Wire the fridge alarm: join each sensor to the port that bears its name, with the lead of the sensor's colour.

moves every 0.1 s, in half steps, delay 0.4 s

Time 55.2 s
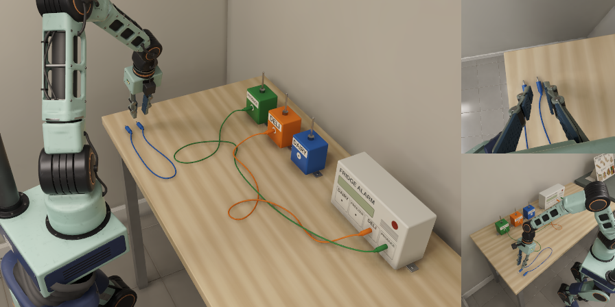C539 R430744611481594528583500556027e412622532

hold
R502498500
hold
hold
hold
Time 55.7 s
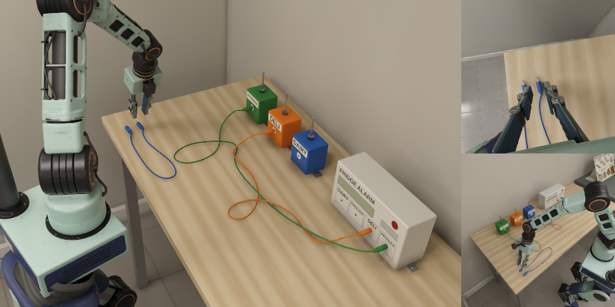C539 R430744611481594528583500556027e413622532

R498518502
R498536502e499516524
R498548502
R498548500
R500538500
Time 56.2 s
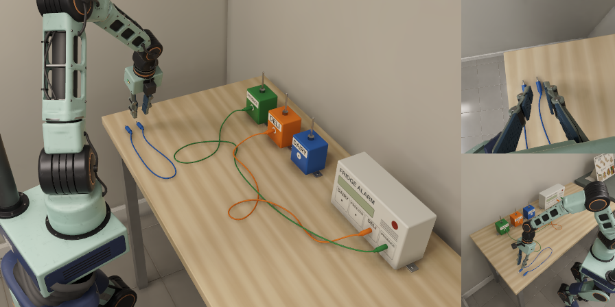C539 R431744611481594528583500556027e413622532

R500526500
R500514500
hold
hold
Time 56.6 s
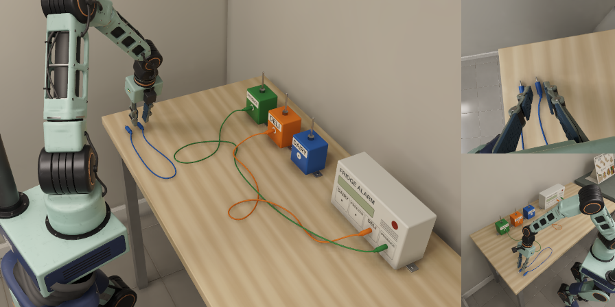C539 R430753611481594528583500556027e413625537

R500500500500500500473
hold
hold
hold
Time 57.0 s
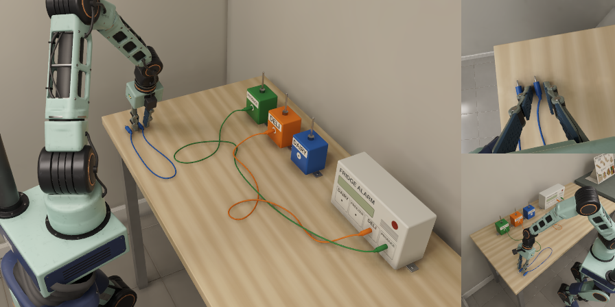C539 R430757611481594528583500556027e415627539

hold
hold
hold
hold
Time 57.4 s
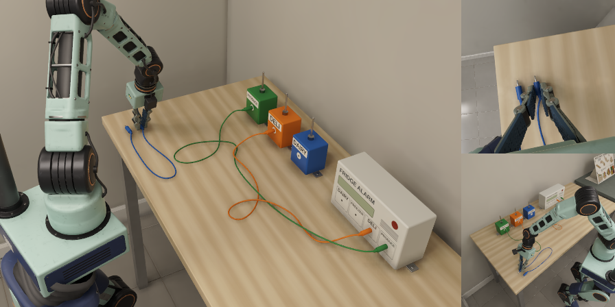C539 R430757611481594528583500555012e415627539

hold
hold
R498500500
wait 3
R502474500500506500500
R508448496500512500500
R527434481500520500500
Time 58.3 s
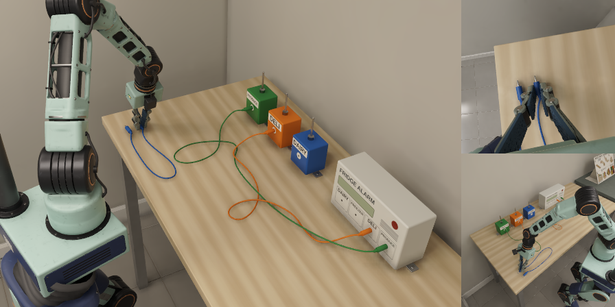C539 R430757611481594528583500555012e414627539

R547440470500530500500
R561454460500534502500e495474456
R571470456498534500500e501480466
R576484453498536500500e509484472
